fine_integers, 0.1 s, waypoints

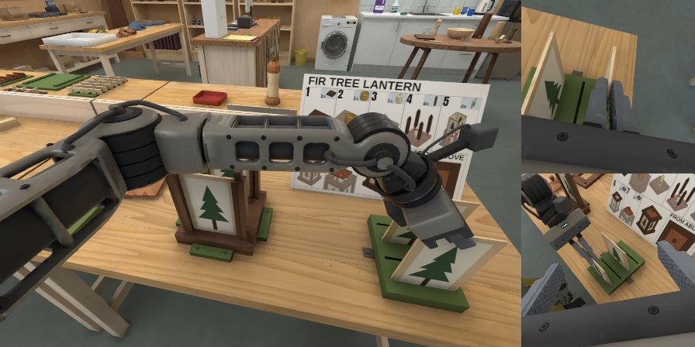R 329 -388 350, 51 64 -57, 78 -62 0, 110. L 348 -257 162, -8 -76 -64, -100 10 0, 6. Base. Camera 125 9 440, 77 8 -64, 10 -100 0
32918,-38796,34967,-22326,-10811,-11664,11000,34836,-25698,16197,16070,-17722,7460,559,0,0,0

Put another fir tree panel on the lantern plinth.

32882,-38758,35005,-22324,-10810,-11664,11000,34845,-25700,16220,16023,-17693,7555,9,-7,4,1
